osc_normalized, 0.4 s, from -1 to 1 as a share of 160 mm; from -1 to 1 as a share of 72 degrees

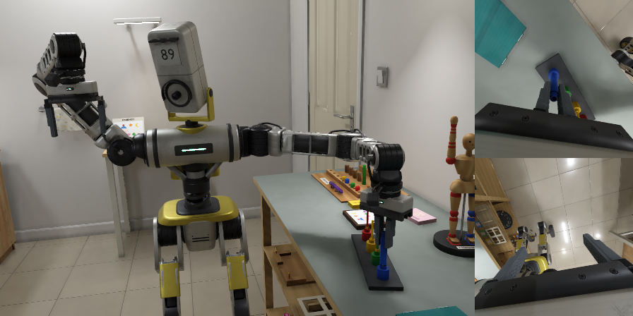R 282 -289 398, 0 0 -100, 0 -100 0, 110. L 499 435 111, 0 0 -100, -86 -51 0, 15. Base. Camera 1336 -9 559, -96 11 -24, 13 99 -5

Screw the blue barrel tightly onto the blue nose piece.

[0.000, 0.000, 0.000, 0.000, 0.000, 0.000, -1.00, 0.000, 0.001, 0.003, 0.000, -0.001, -0.648, 0.84, 0.000, 0.000, 0.000]
